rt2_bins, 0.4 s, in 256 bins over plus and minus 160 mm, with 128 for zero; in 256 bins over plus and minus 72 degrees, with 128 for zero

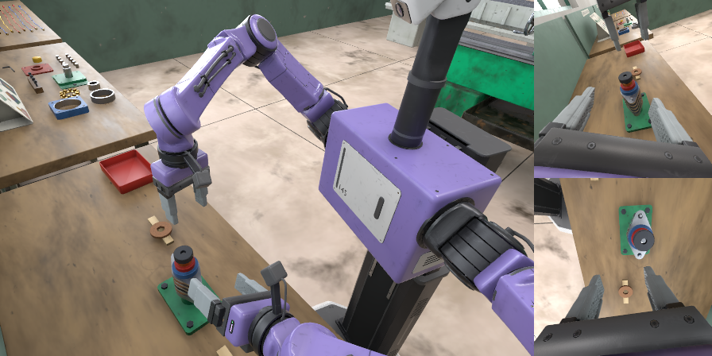R 498 -86 240, -1 -1 -100, 91 41 -1, 62. L 487 101 218, 29 -91 -31, -88 -12 -45, 83. Base. Camera 566 435 718, -33 -71 -62, -92 39 4

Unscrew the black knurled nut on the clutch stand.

0 142 154 107 128 129 112 87 130 122 69 97 155 127 30 128 128 128
